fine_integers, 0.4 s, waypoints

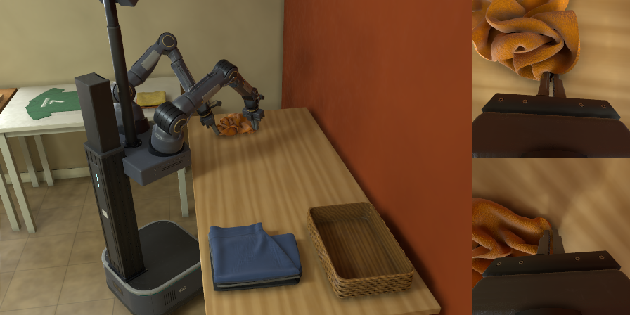R 664 -99 18, 25 6 -97, 22 -97 0, 6. L 478 5 18, 38 -20 -90, -57 -82 -6, 6. Base. Camera -872 -1664 1111, 57 65 -50, 74 -67 -3
66415,-9897,1787,-30646,-3472,-4030,585,47794,487,1796,28486,-9161,6576,643,0,0,0

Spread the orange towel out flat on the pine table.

66274,-9933,2005,-30660,-3478,-4017,1000,47778,495,1724,28498,-9165,6559,136,1,11,3
